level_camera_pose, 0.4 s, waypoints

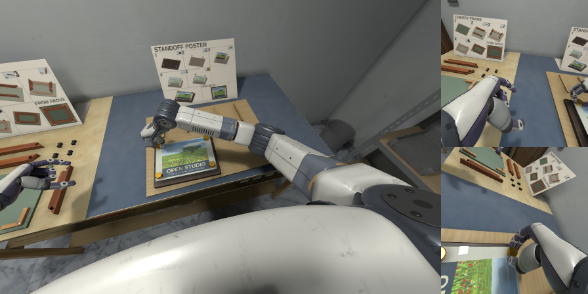R -267 519 355, 0 100 0, -96 0 29, 16, tips 14 31 124, 24 61 125, 6 63 125, -10 43 56, -22 42 51. L -485 434 190, 48 77 42, 66 0 -75, 38, tips 11 -9 124, 21 -88 125, 5 -36 72, -9 -34 63, -20 -35 59. Base. Head -15 56. Camera 584, 0 83 56, 100 0 0
R433630339500600500404500529016t500500500i500500500m500500500r500500500l500500500 L379609297548577542566500425038t500500500i500500500m500500500r500500500l500500500 B500500500 E500500

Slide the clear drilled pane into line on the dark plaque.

R433629339500600500402500518003t499500500i500499500m500499500l501499500 L379609297548577542566500425037i500501500r500501501l501500500
